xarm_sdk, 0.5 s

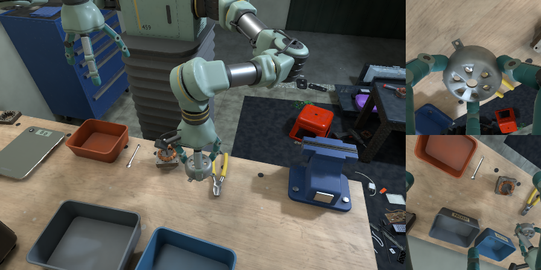R 452 -7 340, 0 0 -100, 0 100 0, 142, tips 0 -82 147, 71 41 147, -71 41 147. L 555 285 149, 5 1 -100, -17 -98 -2, 63, tips 0 38 146, 34 -21 146, -35 -21 146. Camera 947 426 655, -68 -22 -70, -28 96 -3
right.set_servo_cartesian([452.3, -7.3, 340.1, -179.9, -0.2, 180.0])
right.set_gripper_position(850)
right.move_thumb(0.0, -81.8, 146.7)
right.move_index(70.7, 40.8, 146.7)
right.move_middle(-70.7, 40.8, 146.7)
left.set_servo_cartesian([555.4, 285.4, 149.1, -178.8, -3.0, -10.0])
left.set_gripper_position(379)
left.move_thumb(0.0, 38.2, 145.7)
left.move_index(34.3, -21.0, 146.0)
left.move_middle(-34.8, -20.7, 146.0)

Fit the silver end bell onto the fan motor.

right.set_servo_cartesian([452.3, -7.4, 340.0, -180.0, -0.1, 180.0])
left.set_servo_cartesian([483.1, 182.7, 146.2, -179.2, -2.7, -18.7])
left.set_gripper_position(291)
left.move_thumb(0.0, 1.6, 128.9)
left.move_index(-10.5, 6.4, 117.8)
left.move_middle(10.4, 6.0, 117.7)
